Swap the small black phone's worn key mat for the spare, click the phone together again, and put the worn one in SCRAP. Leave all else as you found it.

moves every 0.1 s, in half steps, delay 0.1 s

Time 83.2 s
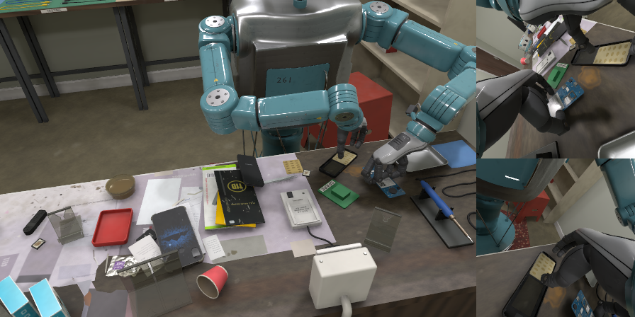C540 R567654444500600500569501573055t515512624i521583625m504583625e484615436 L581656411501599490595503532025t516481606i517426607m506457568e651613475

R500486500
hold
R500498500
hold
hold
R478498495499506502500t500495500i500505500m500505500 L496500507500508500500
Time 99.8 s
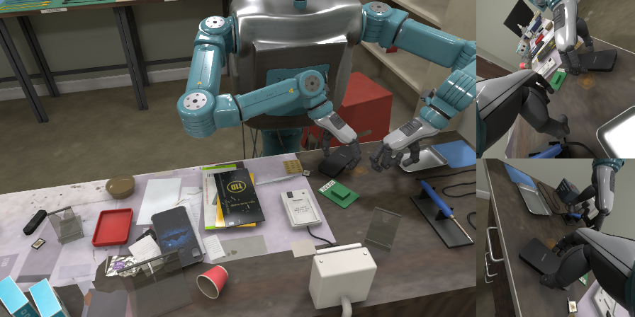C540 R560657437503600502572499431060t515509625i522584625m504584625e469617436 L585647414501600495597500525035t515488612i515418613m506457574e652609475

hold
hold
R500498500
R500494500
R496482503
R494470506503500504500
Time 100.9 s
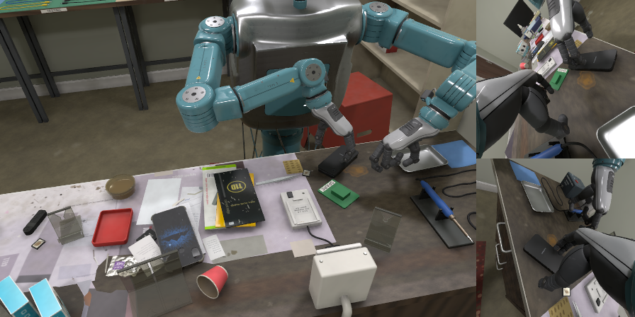C540 R554652441492599510572513432069t515505625i522589625m504589625e470612435 L585647414501600495597500525035t515488612i515418613m506457574e652609475

R488504509506500510500
R493504505504500505500
hold
R500500500
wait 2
R500506500
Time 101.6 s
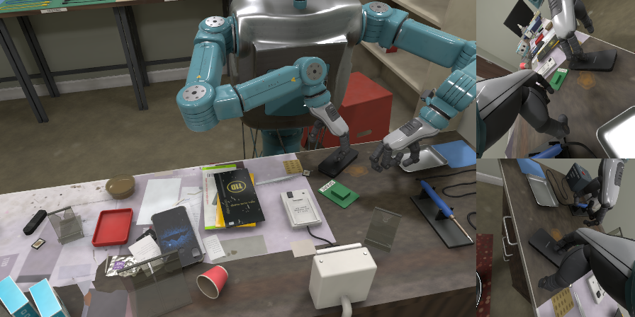C540 R552652443487598514571520432069t515505625i522589625m504589625e470612435 L586647414501600495597500525035t515488612i515418613m506457574e652609475

R500512500
R500514500
R500516500
R500518500i499501500
R497518501
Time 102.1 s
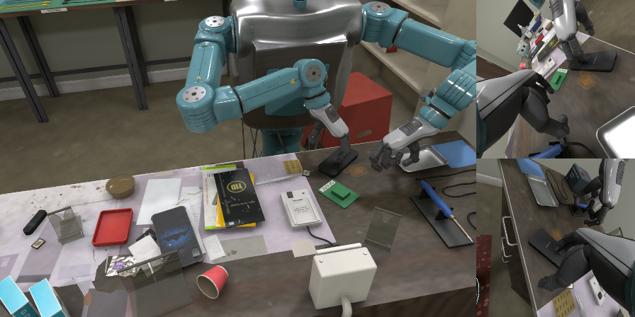C540 R552653443488598513571518432067t515505625i521587625m504587625e470613435 L585647414501600495597500525035t515488612i515418613m506457574e652609475

R496518503i499503501m501504501
R496520503
Ri500504501m501505501
Ri500505500
Ri500506500
Rm500505501
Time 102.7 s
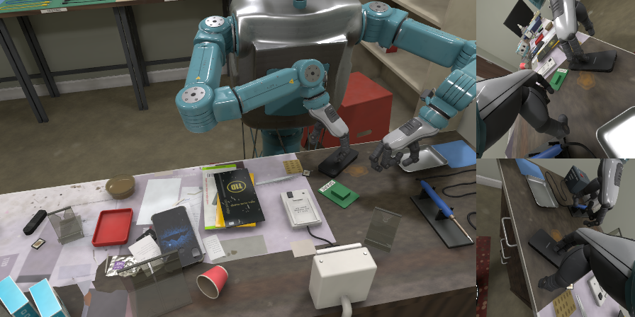C540 R552653443490599512571516432067t515504625i521586626m504587625e469613435 L585647414501600495597500525035t515488612i515418613m506457574e652609475

Ri500507500
Ri500507499m500506500
hold
Ri501508499
R498518499m500506501
R498506499i501508500
R498494499
R508490493497500501500
R517488489490500493500i500499500
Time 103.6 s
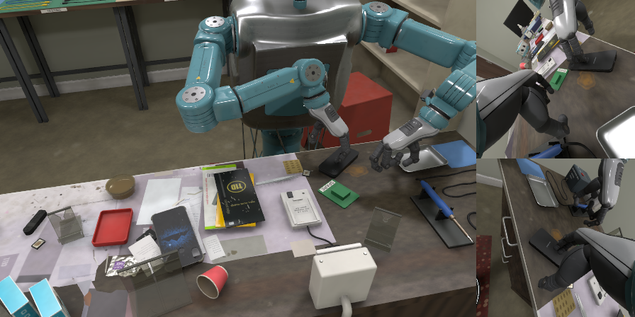C540 R552653443488598513571518432073t515504625i521593625m504591625e470613435 L586647414501600495597500525035t515488612i515418613m506457574e652609475

R525496484487500486500i500495500m500497500
R528506481484500484500m500496500
R527508483485500485500i500496500
R520506488488500489500
hold
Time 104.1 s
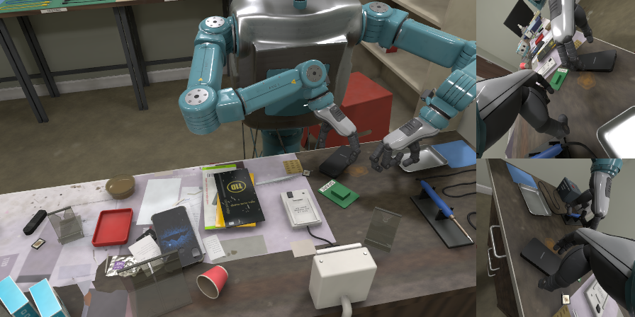C540 R558652439497600503572504431071t515504625i522590625m504591626e471614435 L586647414501600495597500525035t515488612i515418613m506457574e652609475

R503502499m500499499
hold
hold
R501514498
R502526496
R499530497
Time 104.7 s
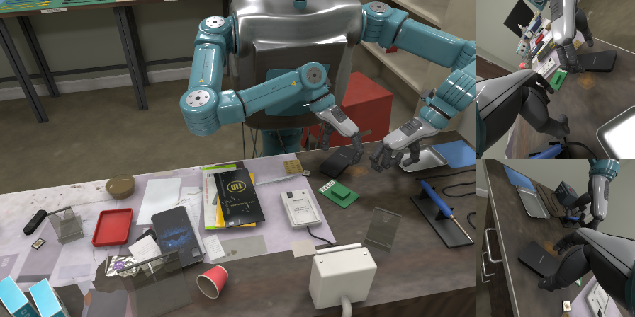C540 R560654438501600499572498431070t515504625i521589625m504589625e471616436 L586647414501600495597500525035t515488612i515418613m506457574e652609475

R498524499
R500514500
hold
hold
hold
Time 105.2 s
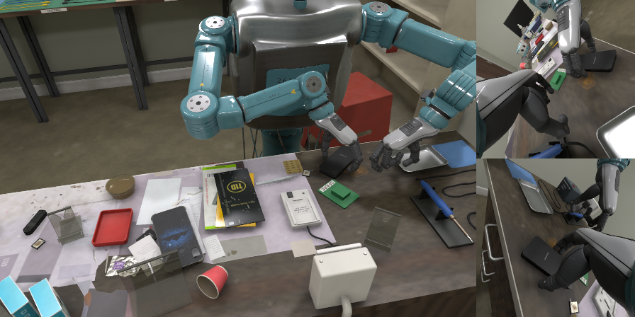C540 R560659437501600499572499431070t515504625i521589625m504589625e471619437 L585647414501600495597500525035t515488612i515418613m506457574e652609475

Rt500504499i500494500m500495500
hold
Rt500504500i500494500m500495500
Rt500506500i500495500m500495500
Rt500506500i500495500m500495500
Rt500505500i500495500m500495500
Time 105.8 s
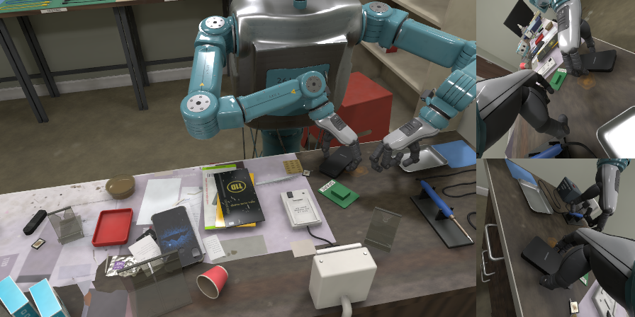C540 R560659437501600499572499431056t515510624i521581625m504582625e471619437 L585647414501600495597500525035t515488612i515418613m506457574e652609475

Rt500505500i500495500m500495500
Rt500504500i500499500m500495500
Rt500502500i500499500m499500500
Rt501510499i499494499m500499499
Rt501517498i499490499m500496499
Rt501519497i499488498m500494499
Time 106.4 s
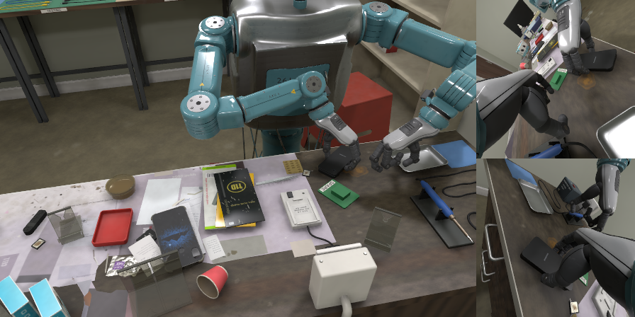C540 R560659437501600499572499431050t515514624i521578625m504579625e471619437 L585647414501600495597500525035t515488612i515418613m506457574e652609475

R500498500t501519497i500487498m500493499
R500496500m500493499
R500492500i500487498
R500488500
R500488500
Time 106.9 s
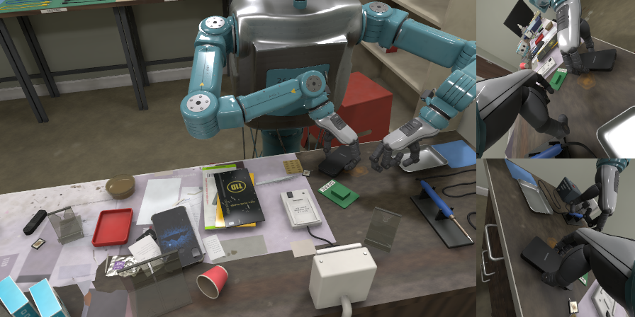C540 R560658437501600499572499431047t515516624i521577625m504578625e471618437 L585647414501600495597500525035t515488612i515418613m506457574e652609475

R500490500
R500492500
hold
hold
hold
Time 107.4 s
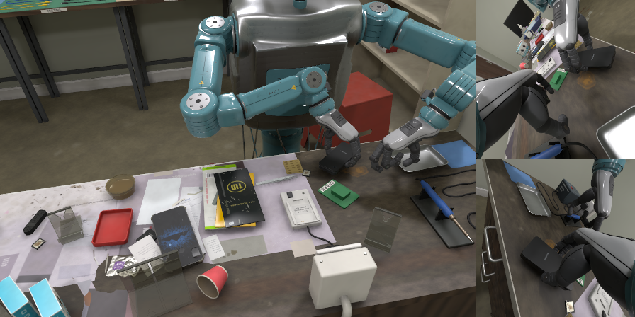C540 R560656437501600499572499431047t515515624i521577625m504578625e471617436 L586647414501600495597500525035t515488612i515418613m506457574e652609475

R500504500e497496501
R500508500e497498501
R500508500
R500510500
R500510500
R500508500
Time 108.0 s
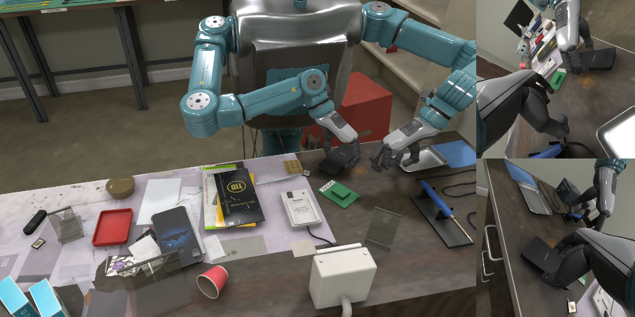C540 R560657437501600499572499431047t515515624i521577625m504578625e471617436 L586647414501600495597500525035t515488612i515418613m506457574e652609475

hold
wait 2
Rt500509499i500494499m500497499
Rt499500500i500499500m500499500
Rt500499500i500501500m500501500
Rt500499500i500502500m500502500
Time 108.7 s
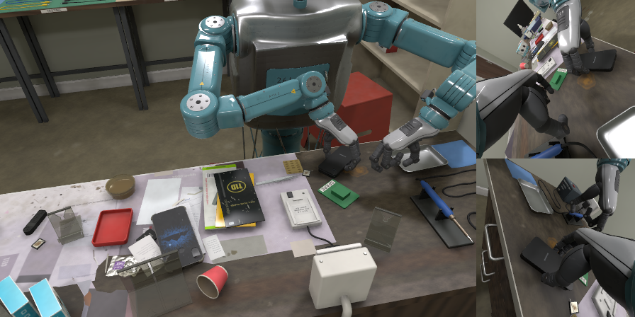C540 R560659437501600499572499431049t515514624i521577625m504578625e471618437 L585647414501600495597500525035t515488612i515418613m506457574e652609475

Rt500499500i500503500m500503500
Rt500498500i500503500m500503500
Rt501492500i500509500m500508500
Rt501491500i500509500m500509500
Rm500507500
Rt500497500
hold
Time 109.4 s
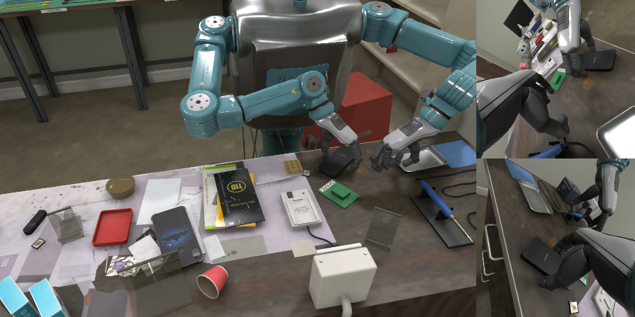C540 R560658437501600499572499431069t515505624i521588625m504589625e471618437 L586647414501600495597500525035t515488612i515418613m506457574e652609475

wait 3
R499486502
R499466502
R500454500
R500458500
R500470500
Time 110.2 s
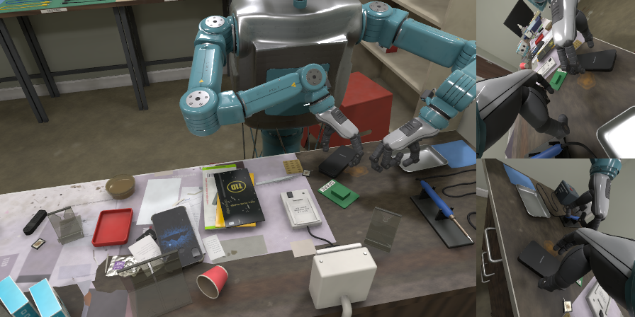C540 R560653438501600499572498431070t515504624i521589625m504589625e471615436 L585647414501600495597500525035t515488612i515418613m506457574e652609475

hold
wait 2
Rt500499500i500501500m500499500
Rt500496501i498505501m500489498
Rt500490500i496511500m501466482
Rt500487499i495514499m502459463
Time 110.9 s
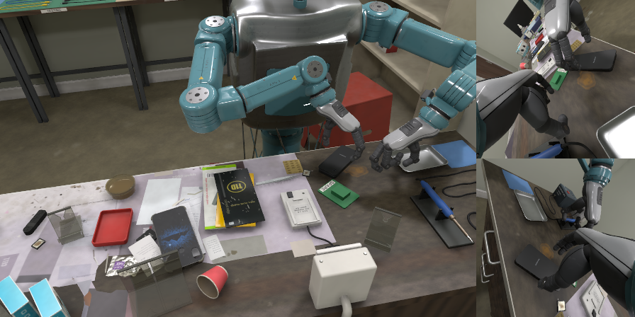C540 R560649438501600499572499431071t515504624i521590625m504589625e472613435 L585647414501600495597500525035t515488612i515418613m506457574e652609475

Rt500488498i496511498m502466457
Rm502485469
hold
Rm500499494
Rm500500495
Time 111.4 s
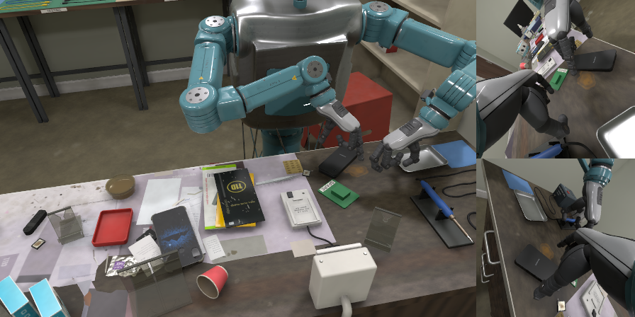C540 R560649438501600499572499431071t515488623i516606624m506543580e472613435 L585647414501600495597500525035t515488612i515418613m506457574e652609475

R496500500498496499500t500510501i499495501
R487502500498490499500t500516501i499489501
R475504500498482499500t500515499i499489501
R467506498497472501500t500512494i500487497
R462508500497466501500t500511487i500487489e438492509
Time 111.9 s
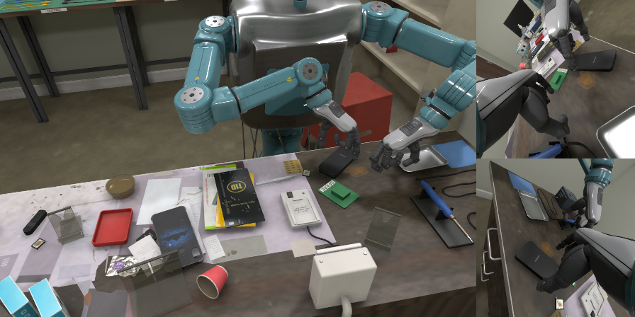C540 R557649437501600498577497436053t515502624i515596625m506543574e467613436 L586647414501600495597500525035t515488612i515418613m506457574e652609475

R457510499497466501500t500509487i500487486e433490514
R457510499497464501500t500505498i500496499
R455510498496464503500t500500498i500501498
R455510498496464503500t500501497i500500499
R455510498497464501500t500506494i501493495m500500499
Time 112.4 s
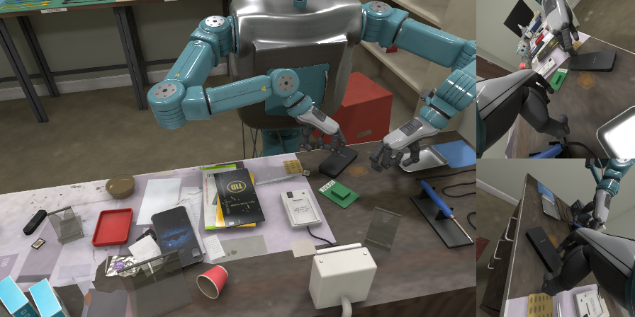C540 R546652437502600495593497464035t515513615i515582618m506543574e450612440 L585647414501600495597500525035t515488612i515418613m506457574e652609475

R454510500497464501500t500511495i501489496m500500497
R454510500496464503500t500499498i500500497m500500501
R458508498495464502500t500498501i500502500m500500501
R461508497496466500500t500494500i499506498
R467506498497472501500t500497500i500502498
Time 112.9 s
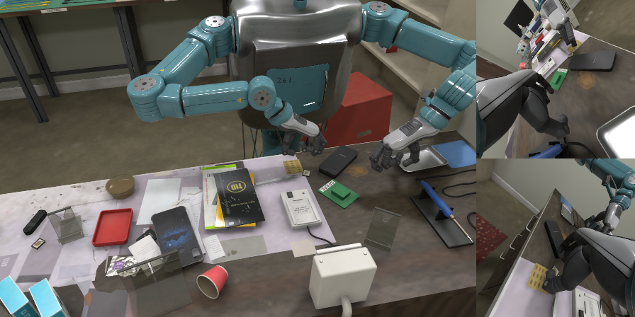C540 R534654437503600492600497496028t515517609i515577611m506543574e437610446 L586647414501600495597500525035t515488612i515418613m506457574e652609475

R473504499499480502500
R484504500499488502500
R494502499500494500500
hold
R500500500
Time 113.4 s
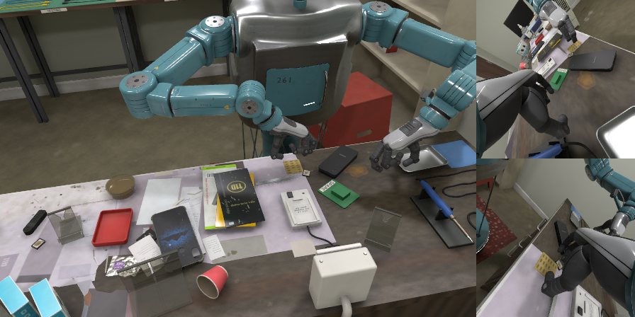C540 R528655437504600491599497513032t515514609i515579609m506543574e433610449 L585647414501600495597500525035t515488612i515418613m506457574e652609475

hold
hold
R503520495
R505536487
R504540489
R501532494e503508499
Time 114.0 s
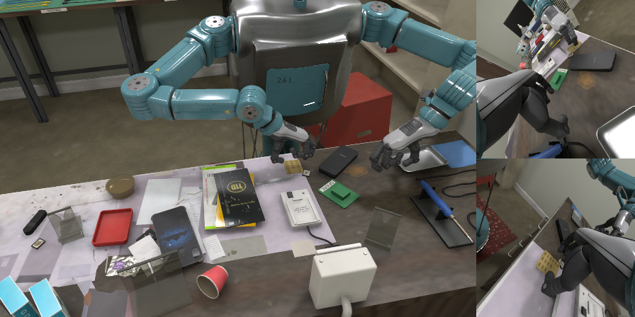C540 R529659435504600491599497513032t515514609i515579609m506543574e434612449 L585647414501600495597500525035t515488612i515418613m506457574e652609475

R500518500
hold
hold
R500506500t501503498i501498498
R500508500t501505498i501496498
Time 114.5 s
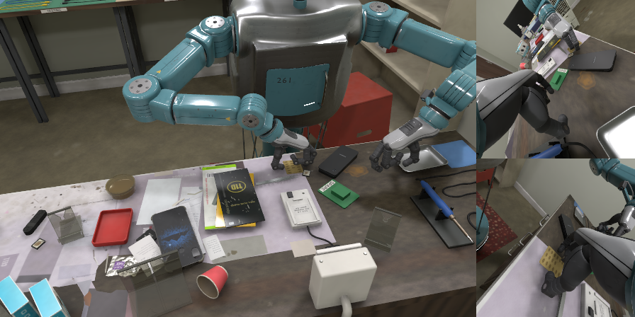C540 R529663435504600491599497513032t515514608i515579609m506543574e434613449 L585647414501600495597500525035t515488612i515418613m506457574e652609475

R500508500i501496499
Rt501505500i501495500
Ri500495500
Rt500499500i500498500
R497502501t500501500i500498499
R498500499t500503500i500497499m500500498
R498494499m500500497
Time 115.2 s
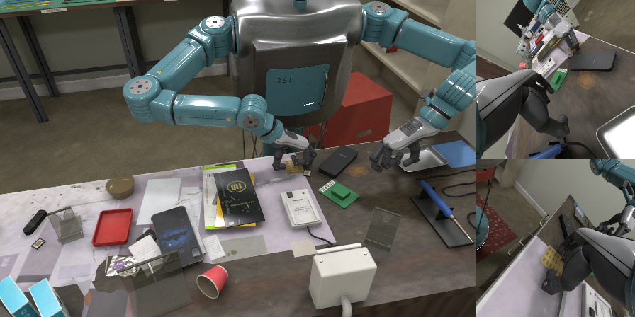C540 R529663435504600491599497513026t516518606i516575608m506543574e434613449 L586647414501600495597500525035t515488612i515418613m506457574e652609475

R500486500i501496499m500500497
R500478500t501503499m500500497
R500470500m500500497
R500468500m500500497
R500474500
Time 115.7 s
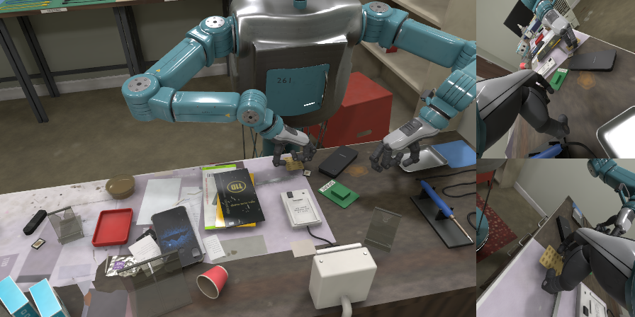C540 R529659435504600491599497513024t517519607i517574608m506543570e434611449 L585647414501600495597500525035t515488612i515418613m506457574e652609475

R499486502
hold
hold
hold
R484494491500506500500
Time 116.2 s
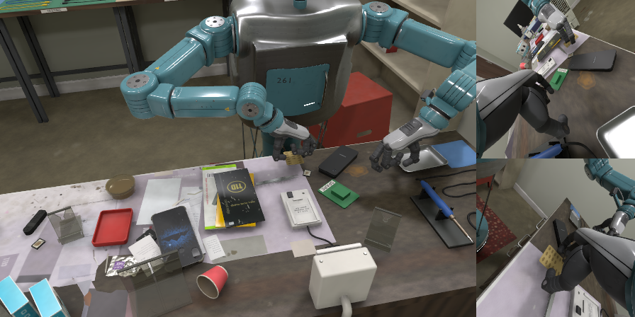C540 R529655435504600491599497513024t517519606i517574608m506543568e434610448 L586647414501600495597500525035t515488612i515418613m506457574e652609475

R462488482500516500500
R439480474500524500500
R426478469500530500500
R417478464500536500500
R414482462500538500500e445476559
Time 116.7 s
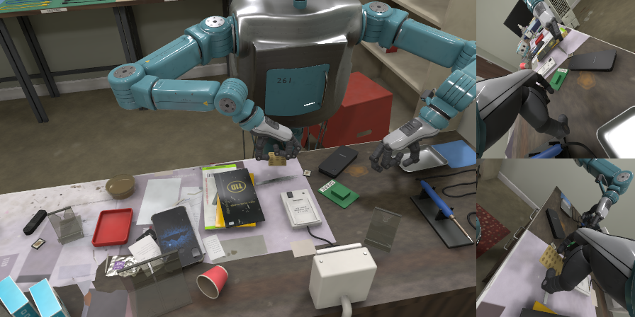C540 R515651429502600490600497493024t517519606i517574608m506543568e424607456 L585647414501600495597500525035t515488612i515418613m506457574e652609475

R412486461500538500500e452476558
R415490460502538501500
R415496460501536503500
R415498460499536502500
R415498460500538500500
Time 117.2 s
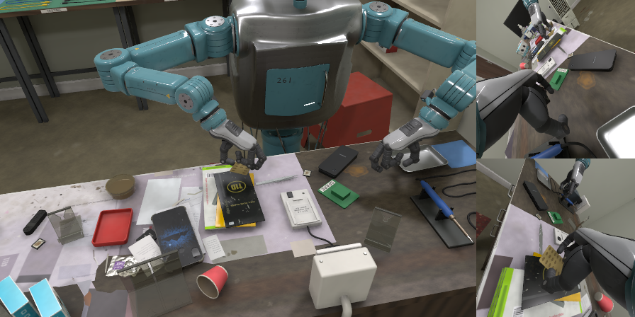C540 R492648418499600491592498460024t517519606i517574608m506543568e412602471 L586647414501600495597500525035t515488612i515418613m506457574e652609475

R415500460500538500500
R416502459499538502500
R416500459499538502500
R415500460500538500500
R415500460500536500500
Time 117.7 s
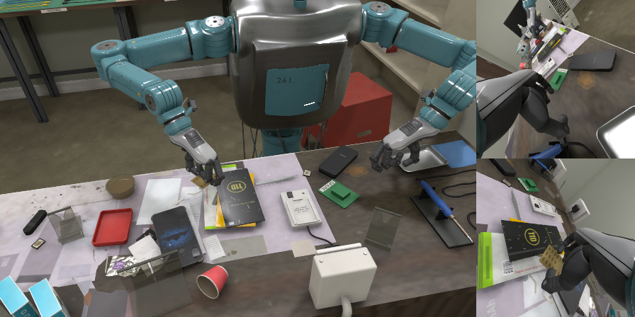C540 R469648408496600492572497431024t517519606i517574608m506543568e407600481 L586647414501600495597500525035t515488612i515418613m506457574e652609475

R415500460499536502500
R416502459499538502500
R413504459500538500500
R411506458500538500500
R409510457499538502500
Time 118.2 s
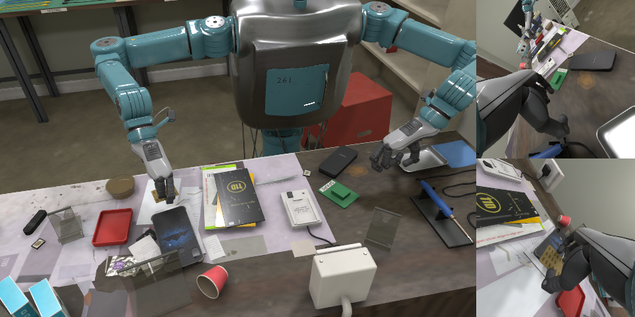C540 R446649397493600494544498410024t517519606i517574608m506543568e405599485 L586647414501600495597500525035t515488612i515418613m506457574e652609475

R409514457499536502500
R411518458500534500500
R416520461500532500500
R435516469499526502500t499503499m500501499e506500485
R454510480499518502500
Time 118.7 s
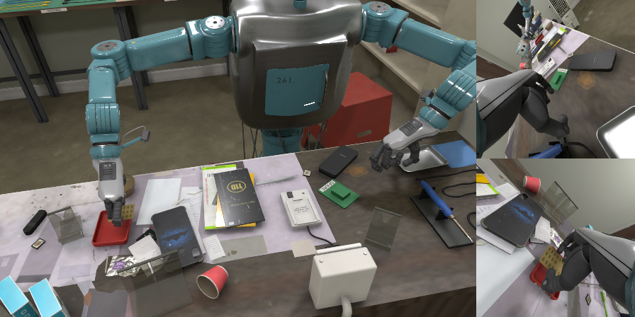C540 R422653386492600497514498401024t517519606i517574608m506543568e407601483 L585647414501600495597500525035t515488612i515418613m506457574e652609475

R476504489499510502500
hold
hold
R500500500
hold
R502510501
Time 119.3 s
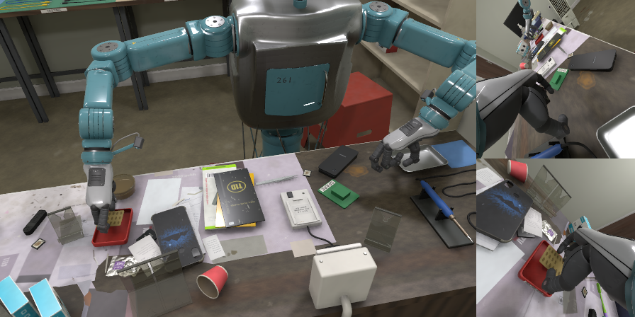C540 R418654384491600497508498400025t516520606i517574608m506544567e407601481 L586647414501600495597500525035t515488612i515418613m506457574e652609475

R504520502500498500500
R504524500
R502522501
R500512500
hold
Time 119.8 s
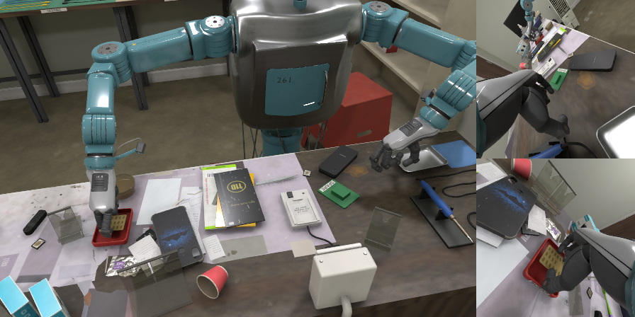C540 R419658385491600497509498400025t516520606i517574608m506544567e407602480 L585647414501600495597500525035t515488612i515418613m506457574e652609475

R500500500
hold
R500500500
Rt500501500i500499500
Rt500499500i500501500
Rt499498500i500502500
Ri500503500
Rt499495504i499505503m500500502
Rt500491509i499509509m500499504
